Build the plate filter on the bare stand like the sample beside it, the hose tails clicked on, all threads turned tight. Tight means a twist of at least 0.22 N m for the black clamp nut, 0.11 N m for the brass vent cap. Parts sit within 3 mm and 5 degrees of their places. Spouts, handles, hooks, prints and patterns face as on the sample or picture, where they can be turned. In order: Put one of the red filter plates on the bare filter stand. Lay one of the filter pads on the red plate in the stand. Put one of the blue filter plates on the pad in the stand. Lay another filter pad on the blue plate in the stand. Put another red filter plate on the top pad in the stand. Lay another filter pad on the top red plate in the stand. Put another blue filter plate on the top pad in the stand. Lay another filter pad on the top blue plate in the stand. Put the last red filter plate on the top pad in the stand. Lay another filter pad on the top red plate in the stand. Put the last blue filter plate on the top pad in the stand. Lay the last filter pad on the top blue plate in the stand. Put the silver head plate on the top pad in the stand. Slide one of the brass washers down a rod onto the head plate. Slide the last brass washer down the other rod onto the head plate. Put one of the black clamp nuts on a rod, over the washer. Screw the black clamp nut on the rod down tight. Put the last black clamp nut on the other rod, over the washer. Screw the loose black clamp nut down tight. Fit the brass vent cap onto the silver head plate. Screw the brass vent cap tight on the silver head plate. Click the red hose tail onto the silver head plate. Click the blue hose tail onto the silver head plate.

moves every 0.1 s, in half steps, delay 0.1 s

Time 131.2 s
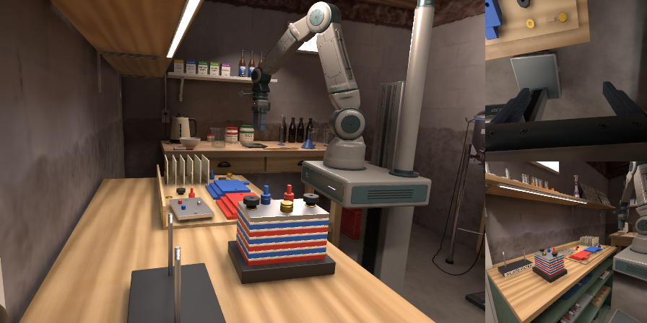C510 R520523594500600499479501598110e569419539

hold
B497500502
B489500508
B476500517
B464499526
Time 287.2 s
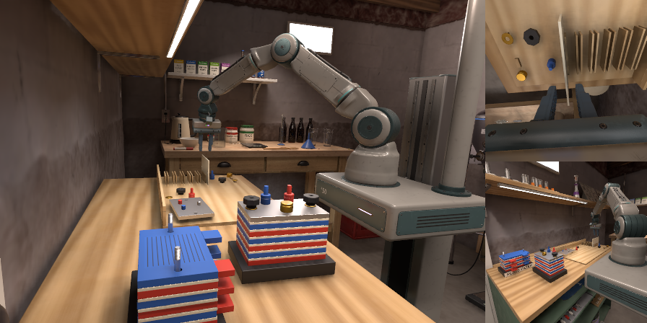C510 R463545569492596528404500471016e537452518

R498518500546500514500
R499520498532498510500
R500526500517500504500
R501530502506500501500
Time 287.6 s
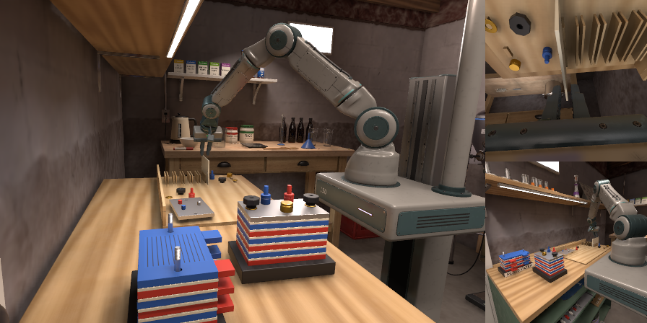C510 R462549569484583554404500470015e531447501

R500530500
R500526500
R500516498
R500506500
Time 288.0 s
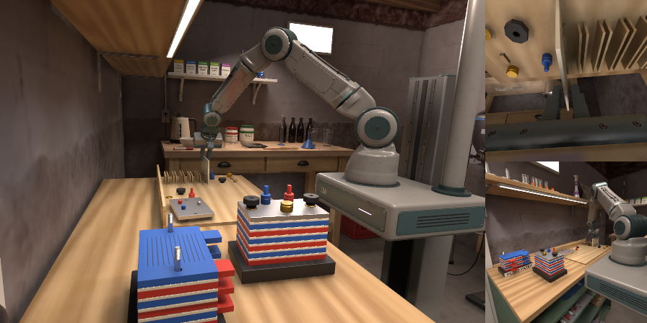C510 R463555569484582554404500471015e527450499

hold
hold
R500500500500500500485
hold
hold
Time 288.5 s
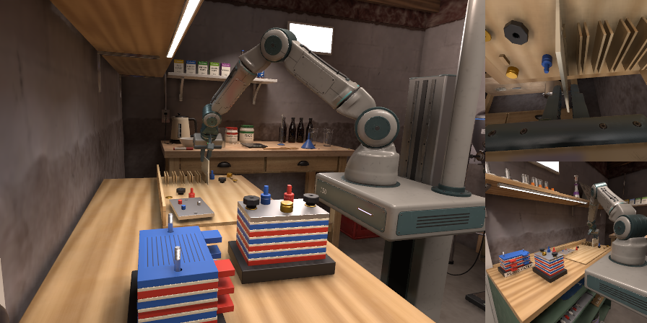C510 R462556569484582554404500471003e527451499

hold
R500492500
R500480500e506492491
R500460500e514482493
R500444498e524472496
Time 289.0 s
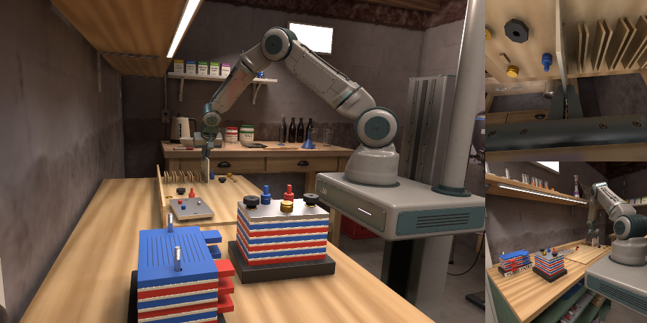C510 R462554569484582554404500471003e528450498

R502432484e533460490
R506426458500498502500
R511426424501496504500
R515432399501496504500
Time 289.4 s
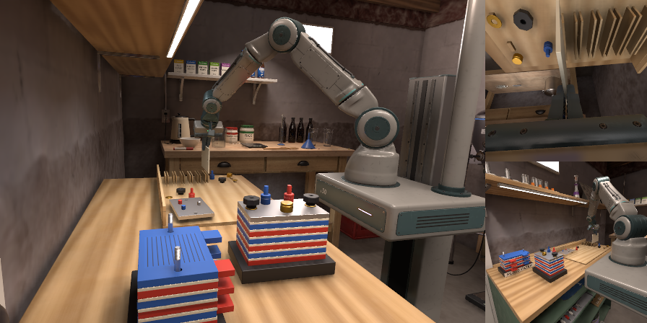C510 R463541566483582554405500470003e534442495

R517444383502496507500
R518454377502496507500
R518464372502498509500
R518470372501498511500
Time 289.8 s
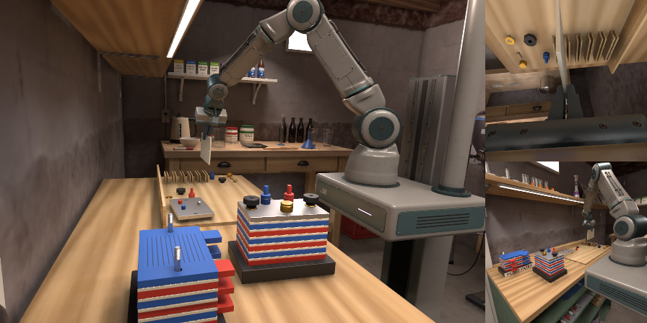C510 R466529543477580555406495467003e545431481

R516474372501498511500
R516478370501498513500
R514482370500498515500
R514486370502498517500
